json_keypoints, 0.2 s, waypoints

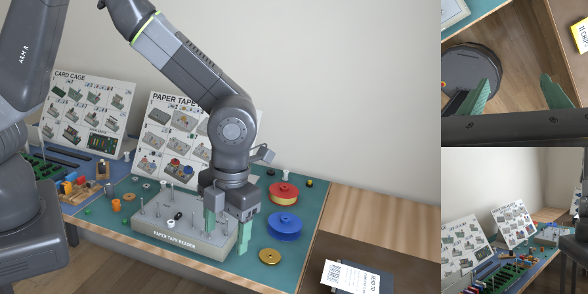R 432 -315 957, -1 0 -100, 29 -96 0, 72. Base. Camera 169 -768 1389, 43 79 -43, 89 -46 4
{"arm": {"points": [433.1, -315.4, 1076.8, 418.6, -271.4, 956.9, 445.1, -359.5, 956.7]}, "base": [0.0, 0.0, 0.000]}

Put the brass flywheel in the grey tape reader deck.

{"arm": {"points": [521.4, -269.7, 1024.4, 499.8, -229.3, 904.4, 542.9, -310.6, 904.5]}}
